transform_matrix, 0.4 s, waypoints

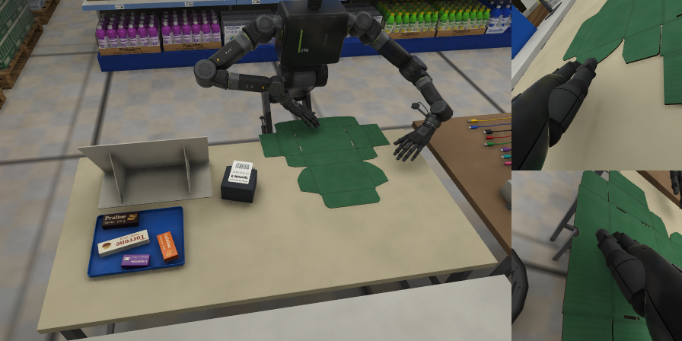R 266 -101 794, 0 -1 -100, 33 94 -1, 30, tips 55 104 75, 27 144 96, 4 153 102, -17 145 97, -40 121 88. L 537 321 793, 9 -19 -98, -52 83 -21, 29, tips 55 -104 74, 27 -143 97, 4 -153 102, -17 -145 98, -39 -118 91. Base. Camera 1577 -539 1843, -69 14 -71, 17 99 2
right matrix: -0.943 0.334 0.003 0.266 0.334 0.943 -0.007 -0.101 -0.005 -0.005 -1.000 0.794; gripper: 0.030; thumb: 0.055 0.104 0.075; index: 0.027 0.144 0.096; middle: 0.004 0.153 0.102; ring: -0.017 0.145 0.097; little: -0.040 0.121 0.088
left matrix: -0.848 -0.522 0.087 0.537 -0.529 0.826 -0.194 0.321 0.029 -0.211 -0.977 0.793; gripper: 0.029; thumb: 0.055 -0.104 0.074; index: 0.027 -0.143 0.097; middle: 0.004 -0.153 0.102; ring: -0.017 -0.145 0.098; little: -0.039 -0.118 0.091
base: 0.000 0.000 0.000

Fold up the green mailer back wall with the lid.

right matrix: -0.942 0.336 0.002 0.266 0.336 0.942 -0.005 -0.101 -0.004 -0.004 -1.000 0.767; thumb: 0.055 0.103 0.075; middle: 0.004 0.152 0.103; ring: -0.017 0.145 0.098; little: -0.040 0.123 0.085
left matrix: -0.936 -0.328 0.126 0.568 -0.351 0.872 -0.342 0.301 0.003 -0.364 -0.931 0.761; thumb: 0.056 -0.104 0.073; middle: 0.005 -0.153 0.102; little: -0.040 -0.123 0.085
